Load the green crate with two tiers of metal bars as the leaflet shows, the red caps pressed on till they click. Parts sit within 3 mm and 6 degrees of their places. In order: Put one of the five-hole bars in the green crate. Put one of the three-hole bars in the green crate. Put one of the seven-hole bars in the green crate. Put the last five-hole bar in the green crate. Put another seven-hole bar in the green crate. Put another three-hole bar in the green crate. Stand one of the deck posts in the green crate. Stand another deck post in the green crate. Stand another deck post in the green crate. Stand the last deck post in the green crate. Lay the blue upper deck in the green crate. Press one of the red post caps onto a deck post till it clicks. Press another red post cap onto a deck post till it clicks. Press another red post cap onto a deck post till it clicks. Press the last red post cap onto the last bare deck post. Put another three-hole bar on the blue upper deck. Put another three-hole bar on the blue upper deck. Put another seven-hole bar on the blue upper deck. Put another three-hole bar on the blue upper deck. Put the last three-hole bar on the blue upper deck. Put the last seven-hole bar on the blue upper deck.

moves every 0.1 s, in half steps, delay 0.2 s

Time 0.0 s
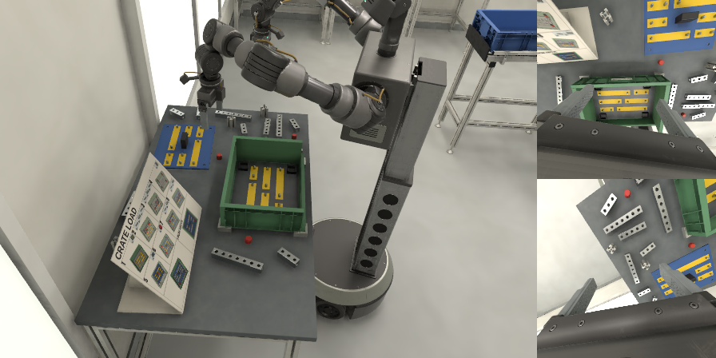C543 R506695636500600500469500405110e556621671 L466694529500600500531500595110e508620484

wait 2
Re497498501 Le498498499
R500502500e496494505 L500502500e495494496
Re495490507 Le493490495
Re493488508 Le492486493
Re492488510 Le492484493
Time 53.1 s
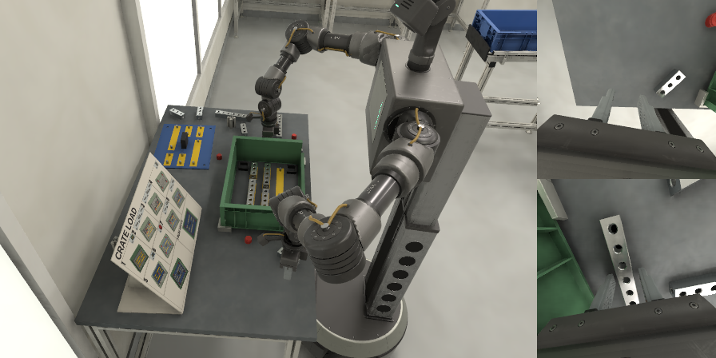C543 R517770587500600500506500600042e544659623 L531747415499600500525500597040e543649362

R498500499498500499460
R500500500500500500460
R502500501500500500462
hold
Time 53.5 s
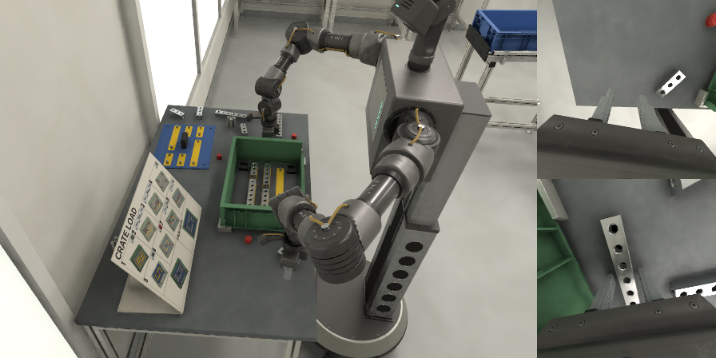C543 R516770587500600500506500600031e544659623 L531747415499600500525500597040e543649362

hold
R500498500
R500490500
R500480500
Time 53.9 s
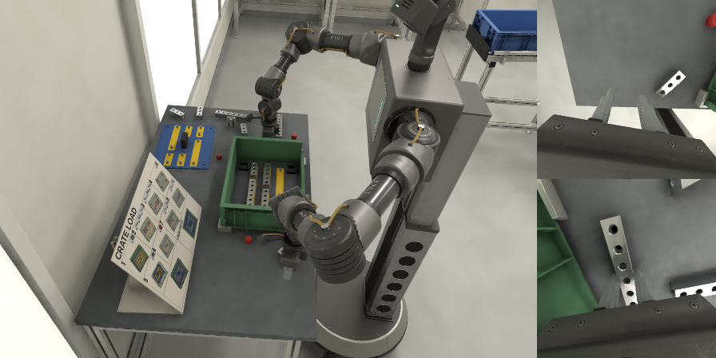C543 R516770587500600500506500600025e544659623 L531747415499600500525500597040e543649362

R500464500
R500452500
R501458498
R500472500
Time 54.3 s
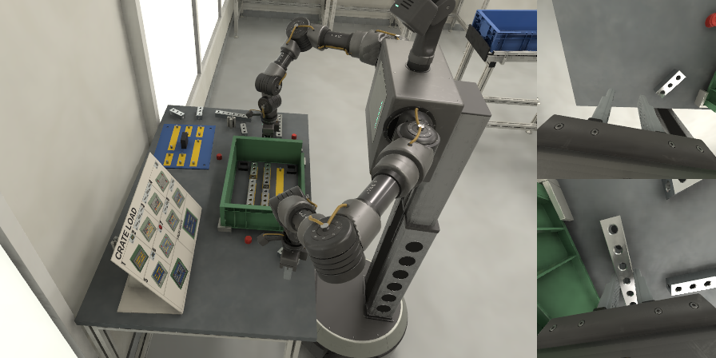C543 R516763587500600500506500600025e545655625 L531747415499600500525500597040e543649362

R500486500
hold
hold
R501488498500502500500 L502500501
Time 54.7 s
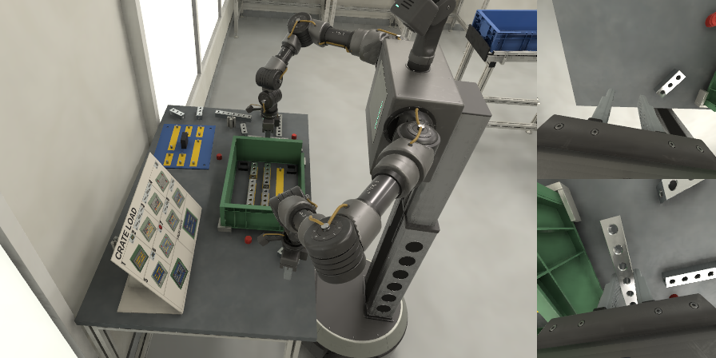C543 R516760587500600500506500600025e545653625 L531747415499600500525500597040e543649362

R502476494500504500500e498482499 L501502503
R504456491500508500500e499466502 L500502504500502500500
R503438486500510500500e498458504 L500502504
R505418483500514500500e503446503 L502502505500502500500
